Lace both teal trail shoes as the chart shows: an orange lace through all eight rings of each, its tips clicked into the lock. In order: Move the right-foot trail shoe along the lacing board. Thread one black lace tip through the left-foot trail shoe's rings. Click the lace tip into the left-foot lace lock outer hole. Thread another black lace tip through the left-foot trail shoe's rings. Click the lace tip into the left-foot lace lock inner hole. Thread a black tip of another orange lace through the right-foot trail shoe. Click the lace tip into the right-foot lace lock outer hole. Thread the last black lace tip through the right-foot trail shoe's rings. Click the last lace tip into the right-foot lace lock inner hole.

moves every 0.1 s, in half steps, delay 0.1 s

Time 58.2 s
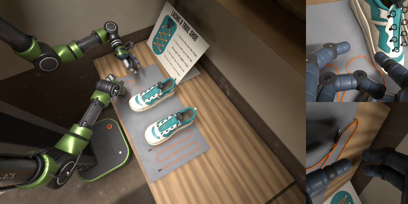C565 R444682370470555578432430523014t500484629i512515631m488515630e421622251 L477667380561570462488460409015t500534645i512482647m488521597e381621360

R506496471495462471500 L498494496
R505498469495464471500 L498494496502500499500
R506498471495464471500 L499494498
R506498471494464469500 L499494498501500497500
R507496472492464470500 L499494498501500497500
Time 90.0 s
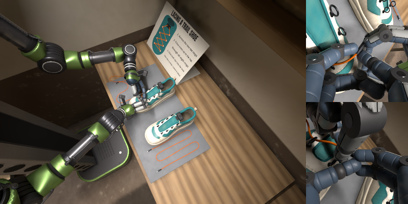C565 R491671330581523554548421461000t500497628i512505631m488504631e403618229 L485670336536569437469445422000t500509644i512493645m488521597e391620358

Rt500498500i500501499m500501499
Rt500492501i500506500m500507500
Rt500488501i500510500m500510500
Rt500488501i500510500m500510500
Rt500491501i500506500
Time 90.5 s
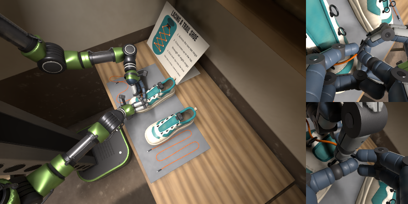C565 R491671330581523554548421461005t500489629i512511630m488511630e403618229 L485670336536569437469445422000t500509644i512494645m488521597e391620358

Rt500494501m500503500 Lt500499500i500503499
Rt500497500 Lt500498501i500504499
Rt500501500 Lt500497501i500505498
Li500506498
Lt500495499i500506497
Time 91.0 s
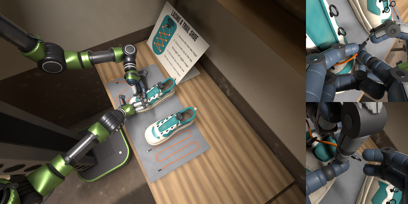C565 R491671331581523554548421461016t500481630i512515630m488515630e403618229 L485670336536569437469445422000t500509646i512494645m488521597e391620358

Rt500502500 Lt500494497
R497498499
R495496494
R489494487t500502499
R488492484
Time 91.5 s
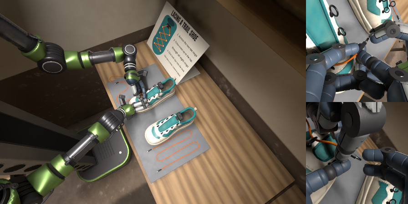C565 R491671330581523554548421461015t500483630i512515630m488515630e402617229 L485670336536569437469445422000t500508646i512494645m488521597e391620358

R487492482
R490492478t500499500
R493492477
R497492484
hold
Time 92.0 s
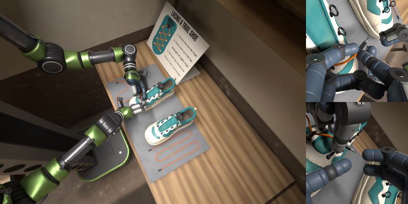C565 R489669326581523554548421461014t500484629i512515630m488515630e399616226 L485670336536569437469445422000t500508645i512494645m488521597e391620358

hold
hold
R511504499497496512500 L499500503509500496500
R522508500493492528500 L501500506519500493500
R532508502494488538500 L502502508525500492500
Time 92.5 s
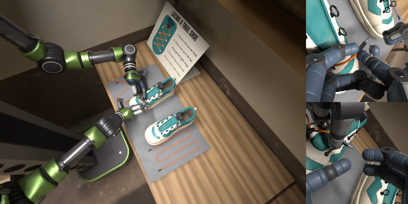C565 R490670325578528555553424463014t500484629i512515630m488515630e398617229 L485671337537571440468449420000t500508645i512494645m488521597e390620357

R531506505498484541500 L501502511527500491500
R529508506501480539500 L501502511527500491500
R527508505506476539500 L503502510529500491500
R524508504509474538500 L502502508529500491500
R520508504510474535500 L502502508530500492500
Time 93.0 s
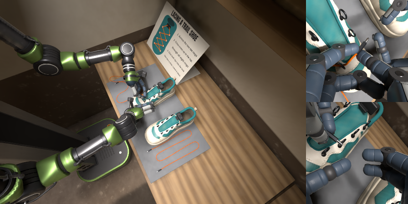C565 R496672327558548566578444472014t500484629i512515631m488515630e404620243 L486672339542579455466468412000t500508645i512494645m488521597e387621355

R517508503512474534500 L503502510530500492500
R515510504514474533500 L503502510530500492500
R511510504516472532500 L503504510529500491500
R507510505517472532500 L503504510529502491500
R501510506517472532500 L503502510529502491500
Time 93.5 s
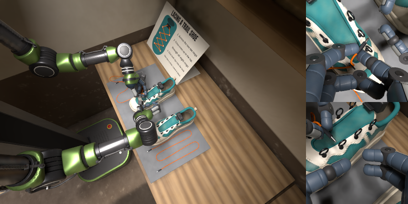C565 R499675328531551580593467485014t500484629i512515631m488515630e419622251 L487673342547584473464490407000t500508645i512494645m488521597e383621353

R499510507517474532500 L503502510530502492500
R496510506516476534500 L503502510528502493500
R496510506516478532500 L502504508526502494500
R497506504511484523500 L501502506520500495500
R496502502
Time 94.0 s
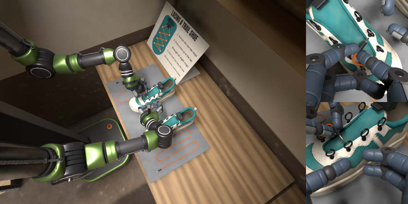C565 R498677329507546589599489498014t500484629i512515631m488515630e432622256 L488674344550586488463509408000t500508645i512494645m488521597e382622352

hold
hold
hold
hold
hold
